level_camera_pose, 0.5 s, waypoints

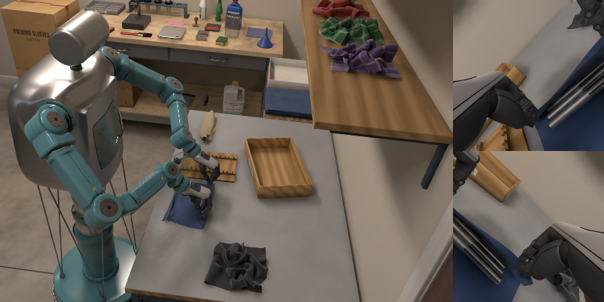R -21 1089 1096, 14 99 -1, 99 -14 -6, 0, tips 14 37 125, 22 50 125, 3 48 126. L 4 1106 1282, 14 99 -3, -97 14 19, 0, tips 13 -36 125, 18 -48 125, 4 -48 125. Base. Camera 1960, 4 59 80, 100 -6 0
R495772524514599499599486494000t500500500i500500500m500500500 L501776570514599497403514519000t500500500i500500500m500500500 B500500500

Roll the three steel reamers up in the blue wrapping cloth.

R489775525519598499598481494000t503518494i499489496m502493496 L497778571519598496404519519000t504479493i501512495m500505497
